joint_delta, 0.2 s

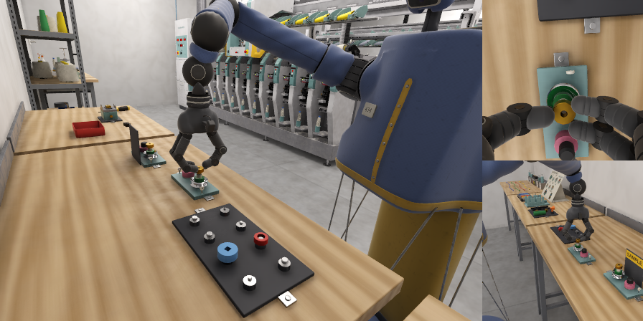R joints 116 25 -110 111 -74 18 162, 695 -45 69, 0 0 -100, 97 23 0, 16, tips 0 -21 158, 15 19 160, -15 18 161. Torso joints 568. Camera 770 657 365, -25 -90 -36, -97 25 5

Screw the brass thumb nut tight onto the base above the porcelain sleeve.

R506497489500512503527485t500515492i500486492m500487493 T501
